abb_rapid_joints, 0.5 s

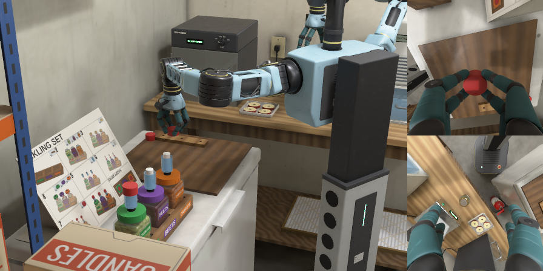R joints -8 133 37 119 -41 88 136, 347 -218 358, 0 0 -100, 0 100 0, 112, tips 19 -66 131, 19 66 131, -19 66 131, -19 -66 131. L joints 68 111 -69 123 -83 85 36, 310 460 173, 1 -1 -100, 92 40 0, 19, tips 19 18 130, 19 -17 130, -19 -16 130, -19 16 130. Torso joints 736. Base. Camera -1202 1355 905, 76 -51 -40, -56 -83 0
T_ROB_R: MoveAbsJ [-7.9,133.0,37.3,118.8,-41.1,87.8,135.7], vmax, fine, tool0;
T_ROB_R: g_MoveTo 111.7;
T_ROB_R: Set_thumb [18.6,-65.9,131.2];
T_ROB_R: Set_index [18.6,65.7,131.2];
T_ROB_R: Set_middle [-18.6,65.7,131.2];
T_ROB_R: Set_ring [-18.6,-65.7,131.2];
T_ROB_L: MoveAbsJ [68.5,111.4,-69.4,122.8,-82.9,85.4,36.0], vmax, fine, tool0;
T_ROB_L: g_MoveTo 18.6;
T_ROB_L: Set_thumb [19.1,17.6,129.6];
T_ROB_L: Set_index [18.6,-17.2,130.0];
T_ROB_L: Set_middle [-18.6,-16.3,129.8];
T_ROB_L: Set_ring [-18.6,16.4,129.9];
Set_torso [735.9];
Set_base [0.0,0.0,0.0];

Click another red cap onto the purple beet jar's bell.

T_ROB_R: MoveAbsJ [-8.0,133.2,37.4,118.6,-41.1,87.9,135.6], vmax, fine, tool0;
T_ROB_L: MoveAbsJ [72.6,131.5,-71.5,112.1,-77.0,90.3,6.0], vmax, fine, tool0;
T_ROB_L: g_MoveTo 4.1;
T_ROB_L: Set_thumb [18.1,4.1,124.6];
T_ROB_L: Set_index [18.6,2.6,121.1];
T_ROB_L: Set_middle [-18.6,2.5,121.8];
T_ROB_L: Set_ring [-18.6,-2.1,122.0];
Set_base [0.0,0.1,0.0];
